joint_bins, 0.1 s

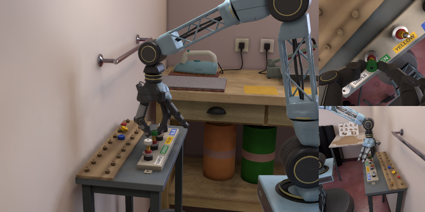R joints 4 5 -17 113 1 62 126, 539 -175 83, 0 0 -100, -84 -55 0, 20, tips 0 -23 175, 30 126 155, 0 20 178, -30 117 164. Torso joints 274. Camera 495 1294 607, 2 -96 -28, -100 -2 0

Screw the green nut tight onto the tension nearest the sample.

128 128 128 128 129 128 128 9 128 128 128 128 128 128 128 128 128 128 128 128 128
